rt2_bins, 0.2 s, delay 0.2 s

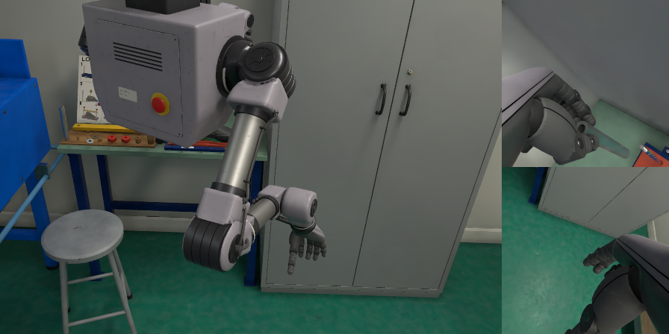R 142 -299 848, -28 -9 -96, 96 6 -29, 96, tips 15 -12 123, 26 105 124, 5 106 125, -16 106 122, -40 102 103. L 750 248 1142, 3 1 -100, -100 -6 -4, 11, tips 15 -33 124, 21 -58 125, 5 -60 125, -12 -42 56, -28 -40 50. Base. Camera -737 -622 1691, 75 41 -51, 50 -86 4

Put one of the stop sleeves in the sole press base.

0 128 128 128 128 128 128 0 128 128 128 128 128 128 128 128 128 128 128 128 128 128 128 128 126 128 129 128 126 255 128 128 128 128 128 128 128 128 128 128 128 128 128 128 128 128 128 128
